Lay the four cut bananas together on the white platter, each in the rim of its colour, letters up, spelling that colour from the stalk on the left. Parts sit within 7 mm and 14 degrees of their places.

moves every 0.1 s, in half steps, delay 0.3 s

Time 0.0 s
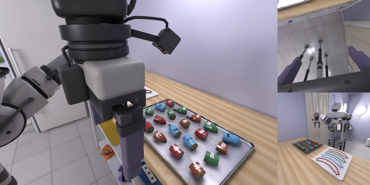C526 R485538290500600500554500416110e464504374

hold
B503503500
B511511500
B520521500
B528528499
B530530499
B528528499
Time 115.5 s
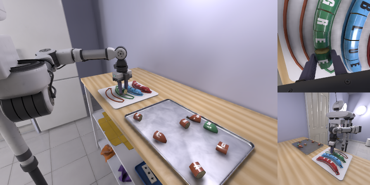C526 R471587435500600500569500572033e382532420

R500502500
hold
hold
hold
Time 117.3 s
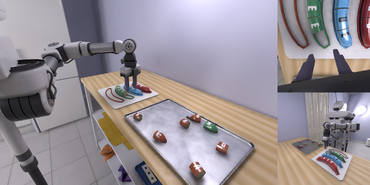C526 R489575421500600500570500572044e398523423

R586500429
R586500429
R586502429499502499500
R585500431
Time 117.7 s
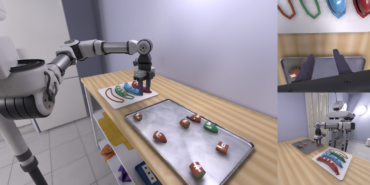C526 R507575406500600501570500571044e418521424

R585500431500502500500
R586500429
R586500429
R585500431500502497500
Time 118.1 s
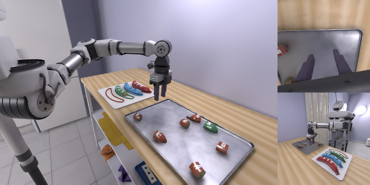C526 R525575391500600500571500570044e440520420

R585500431
R586500429500502500500
R582506431500502500500
R576512437
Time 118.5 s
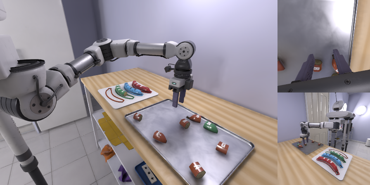C526 R543575375500600500572500570044e460520411

R565516446
R555520455501502499500
R540520468
R526516480
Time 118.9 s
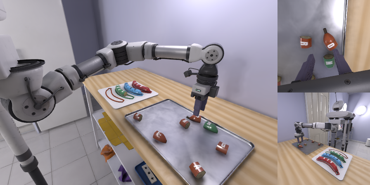C526 R560577362499600500572500569044e477522398

R514508491
hold
hold
hold
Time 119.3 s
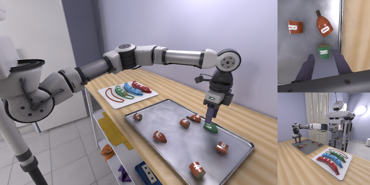C526 R566580357500600501573500568044e483525393

R500518503500504500500
R500538503500508500500
R500548503
R500542500500504500488
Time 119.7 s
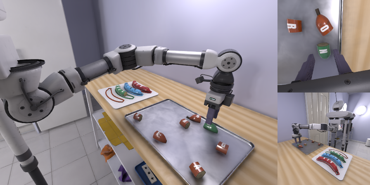C526 R566582357500600501574500568044e483525393

R500526500
R500510500
hold
hold
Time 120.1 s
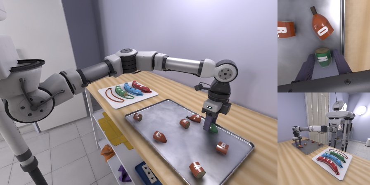C526 R566590357500600500576500565042e483529394

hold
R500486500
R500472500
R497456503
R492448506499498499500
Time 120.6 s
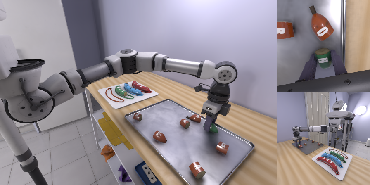C526 R566589357500600501576500565033e483529394

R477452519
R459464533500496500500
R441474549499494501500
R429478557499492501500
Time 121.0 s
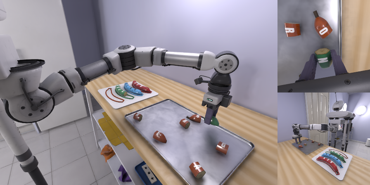C526 R564580359501600500576499566034e480524396

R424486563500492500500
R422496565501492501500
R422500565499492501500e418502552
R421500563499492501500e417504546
